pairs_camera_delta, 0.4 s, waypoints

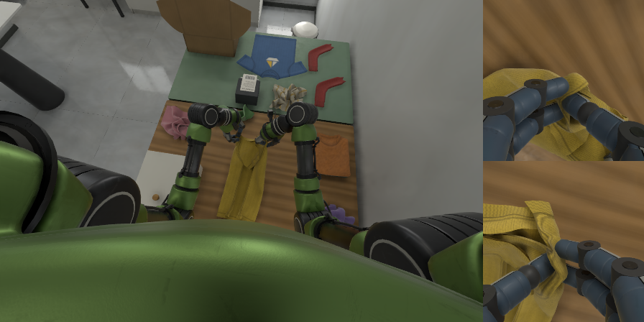R 107 -77 787, -4 23 97, 98 -16 8, 0, tips 0 -13 144, 12 2 145, -12 -1 146. L -20 -104 799, 20 38 91, 76 -64 10, 0, tips 0 6 145, 12 -4 147, -12 -5 146. Base. Camera 871, 0 -36 -93

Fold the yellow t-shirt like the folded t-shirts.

R: position x=-5 y=-1 z=-46 rotation rx=+2.9 ry=-1.1 rz=+4.3 thumb thumb_x=+0 thumb_y=+29 thumb_z=-17 index index_x=+0 index_y=-21 index_z=-12 middle middle_x=+0 middle_y=-23 middle_z=-14 | L: position x=-8 y=-5 z=-46 rotation rx=+0.4 ry=+1.0 rz=+2.3 thumb thumb_x=+0 thumb_y=-30 thumb_z=-20 index index_x=+0 index_y=+25 index_z=-15 middle middle_x=+0 middle_y=+23 middle_z=-13
